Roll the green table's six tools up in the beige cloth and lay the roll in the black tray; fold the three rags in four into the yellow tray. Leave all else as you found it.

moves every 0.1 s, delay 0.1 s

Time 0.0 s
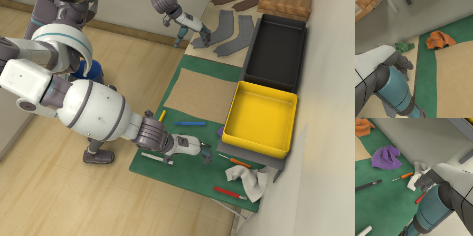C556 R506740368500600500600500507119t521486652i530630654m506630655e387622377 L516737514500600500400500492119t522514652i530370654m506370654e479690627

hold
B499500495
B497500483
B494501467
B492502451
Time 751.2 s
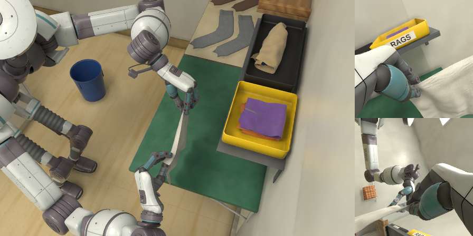C556 R490713356556512582446430546000t519552653i532563655m506565654e390780332 L507710403516596476409524533000t523451654i534436655m507442654e471707533

R508504496 L508504497
R510505496 L509505496500500499500
R510506496 L510506495e501502497
R510507495 L510507495e501502497
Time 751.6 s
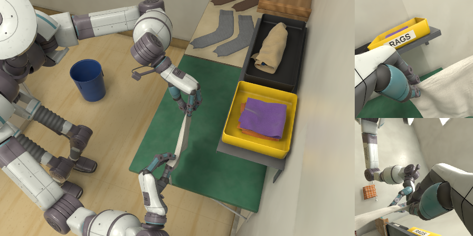C556 R493715354556511582446430546000t519552653i532563655m506565654e393779332 L510712401517595476409525533000t523451654i534436655m507442654e472708532

R509507496 L509506496499500499500e500501499
R507507497 L506506497e500503499
R504506498 L504506498
R502507499500501500500 L501507499
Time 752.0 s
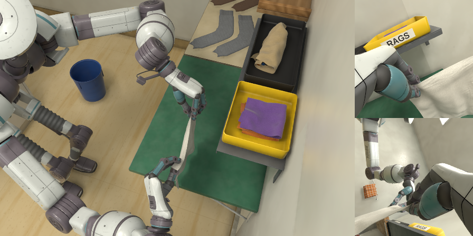C556 R497718353556511582446430546000t519552653i532563655m506565654e394778333 L513715400518595475409526533000t523451654i534436655m507442654e472709531

R500507500e495503499 L500507500
R498508501e494504499 L498508501
R496507501e494505500 L496508501500500501500
R496508501e495506501 L495508502
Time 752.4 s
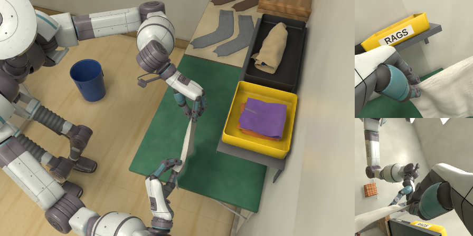C556 R497721353556511582446430547000t519552653i532563655m506565654e392779333 L513718399518595475409526533000t523451654i534436655m507442654e472711532

R495508501e494506501 L495508502
R495508501e494506501 L495507502501500501500
R494507502e494506501 L495506502
R494507502 L494506502
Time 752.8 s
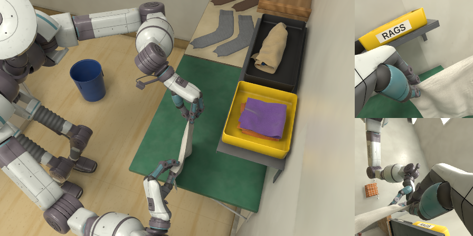C556 R495724354556511582446430547000t519552653i532563655m506565654e390782333 L511721400516596476409524533000t523451654i534436655m507442654e471712533

R493506502 L493506503
R491505503 L491506504500500501500
R490504503 L490505504
R489505503 L489505504
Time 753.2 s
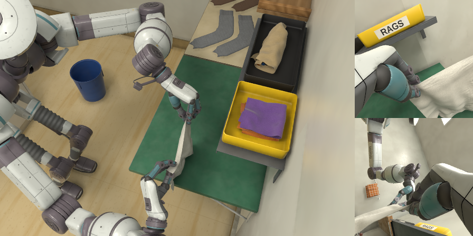C556 R491726355556511582446430547000t519552653i532563655m506565654e386785334 L507723401516596476409523533000t523451654i534436655m507442654e471713535

R488505503 L488505504
R488506504 L488505504501500501500
R488506504 L488505505
R488506504 L488506505
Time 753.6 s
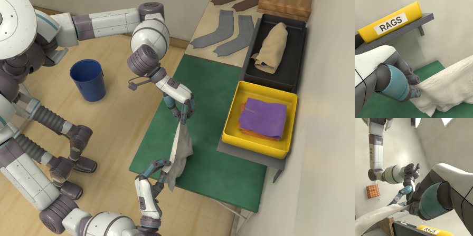C556 R487728356556511582446430547000t519552653i532563655m506565654e382789335 L502725403515596476408523533000t523451654i534436655m507442654e470714536

R488507504 L488508505500500501500e498500505
R487507504 L488508505
R487509504e486509500 L487508505
R487509504 L487508504
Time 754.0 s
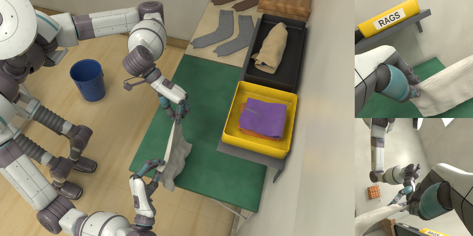C556 R481732358556512582446430547000t519552653i532563655m506565654e377793335 L497729405514596476408522533000t523451654i534436655m507442654e469715539

R487509504 L487509504501500501500
R488510504 L487510505
R488509504 L488510505
R488510504 L489510504500500501500
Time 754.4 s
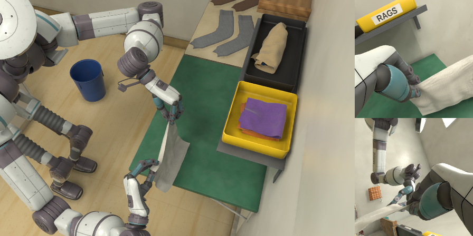C556 R476735360556511582446430547000t519552653i532563655m506565654e371797336 L492732407514596477408521533000t523451654i534436655m507442654e468717541

R488511504 L489511504
R489513504 L488512504501500501500
R489513504 L488514505501500501500
R488514504 L488514504
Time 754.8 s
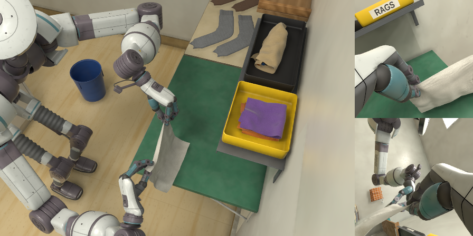C556 R471740362556511582446430547000t519552653i532563655m506565654e366801338 L487737409513597477408520533000t523451654i534436655m507442654e467720542

R488514504 L488514504500500501500e497504505
R488514504 L488514504e497503505
R489513503 L489513504500500501500
R490513503 L490513504501500502500
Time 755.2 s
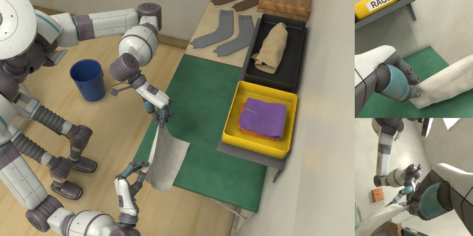C556 R466746364556511582446430547000t519552653i532563655m506565654e360804341 L482743410512597477408519533000t523451654i534436655m507442654e466722544

R491512503e488506501 L491512504
R492510503e489505500 L492511503
R493508502 L493509502
R495506501 L495506502
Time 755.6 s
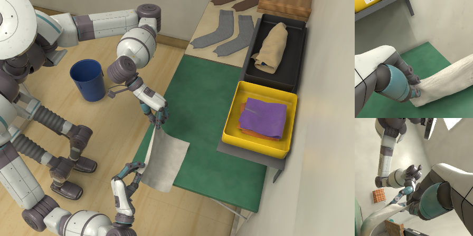C556 R463750365556511582446430547000t519552653i532563655m506565654e356807341 L478748412510597478407518533000t523451654i534436655m507442654e465725545

R497505500 L497504501
hold
L500500500
hold
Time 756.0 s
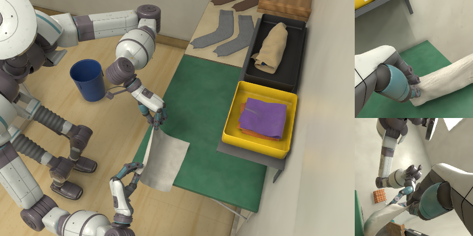C556 R462752365556511582446430546000t519552653i532563655m506565654e355807342 L477749412510597478407517533000t523451654i534436655m507442654e465725545

R500500500
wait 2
R502500499500500501500 L502500500500500501500
R504500499501500502500 L504500499500500502500
R506501498501500503500 L507501498501500502500
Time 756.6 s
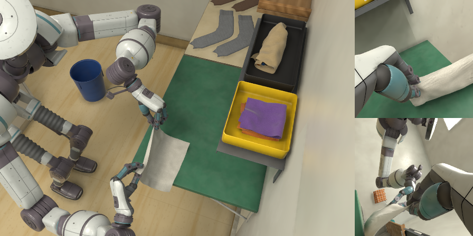C556 R462752365556512582447429546000t519552653i532563655m506565654e355807342 L478749412509597478407516533000t523451654i534436655m507442654e465725545

R508502497502500504500 L509502497501500503500
R510502495502500506500 L512502496501500504500
R511502495502500507500 L513502495501500504500e502497495
R512502495502500507500 L514502495502500504500e503496494
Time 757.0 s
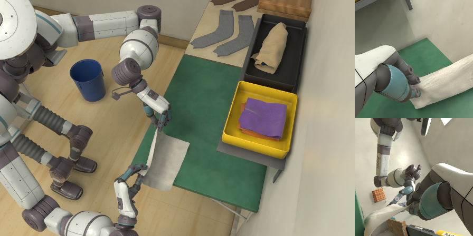C556 R466753364554514583453424544000t519552653i532563655m506565654e358806341 L482750410504598480406511533000t523451654i534436655m507442654e466725544

R512503496503501507500 L513502496502500505500e503496494
R511504496503501507500 L513503496502500505500
R511504496503500507500 L512503496501500504500
R510504496502500507500 L511504496501500504500
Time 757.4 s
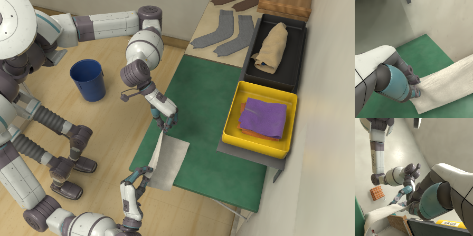C556 R471754362553516583461418541000t519552653i532563655m506565654e360804340 L487751409498598482406504534000t523451654i534436655m507442654e467724541

R510505496502501507500 L511506496501500504500
R510506496503501507500 L511507496502500505500
R510507496503500507500 L511509496502500505500
R510508496503500508500 L510510497502500505500
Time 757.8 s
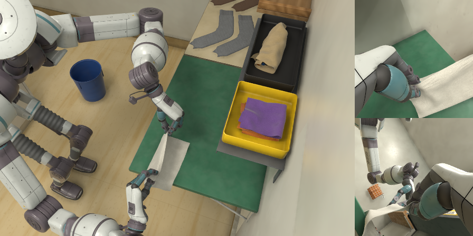C556 R475757361551518584469413538000t519552653i532564655m506565654e361803340 L491754407491598485406496534000t523451654i534436655m507442654e468725538

R510509496503501508500 L510511497501500504500
R509510497503501508500 L510511497501500504500
R508510497502500507500 L510511497501500504500
R508509497502500507500e500498496 L509511497502500504500e502500494
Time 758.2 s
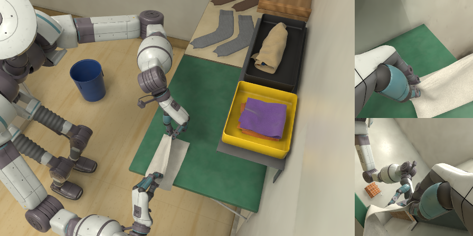C556 R479761359549521585480408534000t520552653i532564655m506565654e362803340 L495759406484598487406490534000t523451654i534436655m507442654e468727536

R508509496502500506500e500498496 L508511497502500504500e502499494
R506509497502501506500 L507510497501500504500
R506510497502501506500 L507511498501500504500
R506511498502500506500 L507512498501500503500
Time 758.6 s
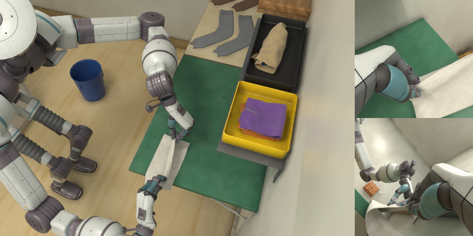C556 R482765358548522585488406532000t520552653i532564655m506565654e363803339 L498764405478597489407483533000t523451654i534436655m507442654e469727533

R506511498502500505500 L507513498501500503500
R506511497502500505500 L506513498501500503500
R505510497501501505500 L506512498501500503500
R505508498501501504500 L505511498501500503500
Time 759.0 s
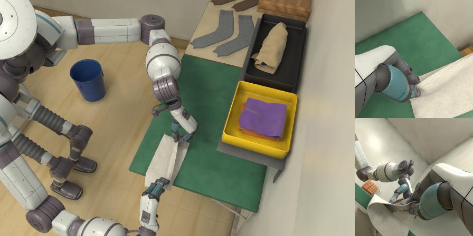C556 R484770357546524586495404529000t520552653i532564655m506565654e363802339 L500769404474596491408478533000t523451654i534436655m507442654e469729531

R504508499501500503500 L504509499
R503506499501500502500 L503507499501500501500
R501503499 L502504500
R500501499500500501500
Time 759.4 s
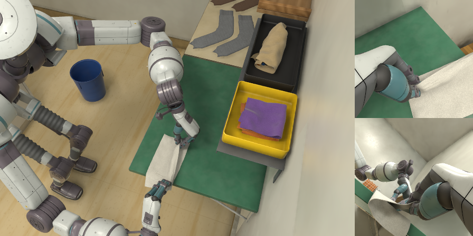C556 R486772357545524586498404528000t520552653i532564655m506565654e364802339 L502772403472596492409476533000t523451654i534436655m507442654e470731529

R500500500500500501500 L500500500
hold
hold
Rt505525489i497483492m500493496 Lt502472489i495519492m500506497
R500499500t503514494i498493496m500499498 L501499500t500484493i496510495m499497498
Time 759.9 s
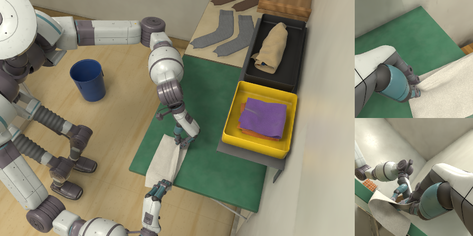C556 R486772357545524586499404528000t520552653i532564655m506565654e364802339 L502772403472596492409476533000t523451654i534436655m507441654e470731529

Rt502496499i499507499m500508500 Lt499502498i495494499m499486501
Rt502498501i500501500m500501501 L501499500t498514499i494487499m500484500
Rt503494501i499504500m500502501 Lt500518500i497482500m500482501
R500499499t502491501i499506500m500504500 L500499500t500515501i498485500m500488501
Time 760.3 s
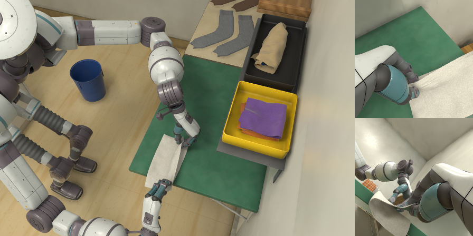C556 R486772357545524586499404528000t520550653i530568655m506569655e364802339 L502772403472596492409476533007t521456653i531429654m506428654e470731529

Rt502487500i500511499m500508500 Lt500506500i499493500m500493501
Rt500489500i500510500m500510500 Lt500500501m500498501
Rt500494500 Lt500499500
Rm500503500 Lt500499500i500501500
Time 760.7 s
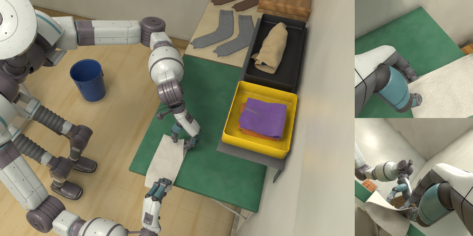C556 R486772357545524586499404528019t522538653i530578654m506577655e364802339 L502771403472596492409476533026t521465653i530419654m506419655e470730529

hold
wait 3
L501499500
Rm500501500
R500499500
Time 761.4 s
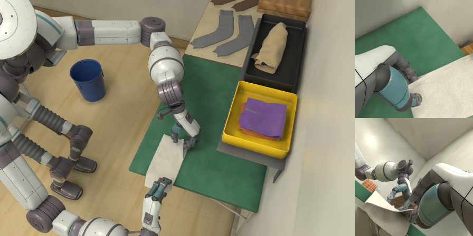C556 R486772357545524586499404528021t522537653i530579654m506578655e364802339 L502771403472596492409476533025t521465653i530420654m506419655e470730529

hold
L500499499
R499500499t499499500i500502500m500501500
R499500498t499498500m500502500 L501498499
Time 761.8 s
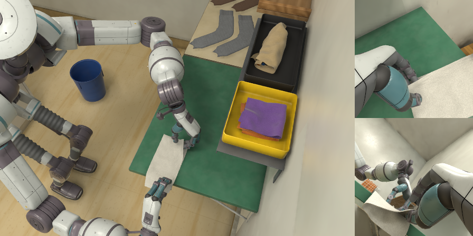C556 R486771357545524586499404528022t522537653i530579654m506579655e364802339 L502771403472596492409476533025t521465653i530420654m506419655e470730529

R498500496m500501500 L502498500
R497500493t500497500i500503500m500503500 L503496500
R496500491t500499500i500501500m500501500 L504495500499501499500
R496501489t500497500i500503500m500504500 L504493500499502498500
